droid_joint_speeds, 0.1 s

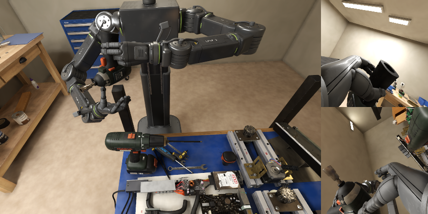R joints 30 45 -49 93 16 57 -160, 493 -137 369, -19 37 91, 62 77 -18, 81, tips 13 -10 103, 18 89 104, 3 90 105, -11 90 102, -24 88 86. L joints 92 33 -87 104 11 16 150, 449 -114 503, -51 -84 -16, -76 53 -37, 39, tips 13 -12 105, 19 -65 105, 4 -63 105, -9 -36 47, -18 -35 43. Torso joints 800. Camera 906 22 699, -71 0 -71, 4 100 -4

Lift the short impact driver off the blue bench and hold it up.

[0.00, 0.00, 0.00, -0.01, 0.00, 0.01, 0.00, 0.00, 0.000, 0.000, 0.000, 0.000, 0.000, 0.000, 0.000, 0.000, 0.000, 0.000, 0.000, 0.000, 0.000, 0.000, 0.000, 0.00, -0.02, 0.00, 0.00, 0.01, -0.02, 0.00, 0.69, 0.000, 0.000, 0.000, 0.000, 0.000, 0.000, 0.000, 0.000, 0.000, 0.000, 0.000, 0.000, 0.000, 0.000, 0.000, 0.000]
